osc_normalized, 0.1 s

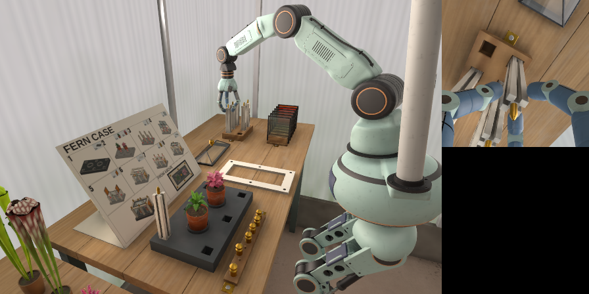R 554 -244 154, -1 0 -100, 100 -2 -1, 30, tips 0 -24 146, 20 11 146, -20 11 146. Base. Camera 99 879 504, 37 -83 -42, -92 -40 -2

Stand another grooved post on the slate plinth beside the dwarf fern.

[0.000, 0.000, 0.000, 0.000, 0.000, 0.000, 0.69, 0.000, -0.009, 0.006, 0.006, 0.001, 0.003, 0.000, 0.000, 0.000, 0.000, 0.000, 0.000]
